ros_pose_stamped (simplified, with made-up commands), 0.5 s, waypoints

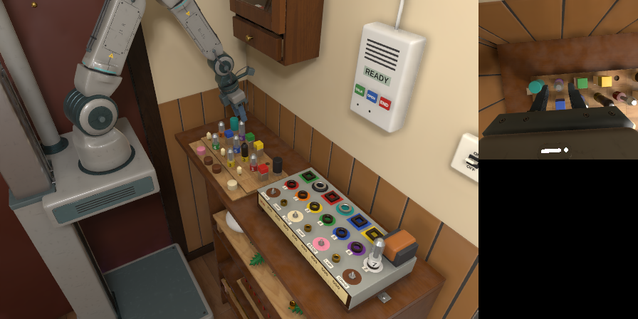R 539 56 111, 28 0 -96, 2 -100 0, 38. Base. Camera 39 -954 776, 34 72 -61, 88 -46 -5
pose: {position: {x: 0.5394, y: 0.0559, z: 0.1108}, orientation: {x: -0.990, y: -0.012, z: -0.140, w: 0.001}}
gripper: {position: 0.0384}
base: {forward: 0.0000, left: 0.0000, turn_left: 0.000}

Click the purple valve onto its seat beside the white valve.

pose: {position: {x: 0.5405, y: 0.0547, z: 0.0274}, orientation: {x: -0.990, y: -0.012, z: -0.140, w: 0.001}}
base: {forward: -0.0001, left: 0.0000, turn_left: 0.000}
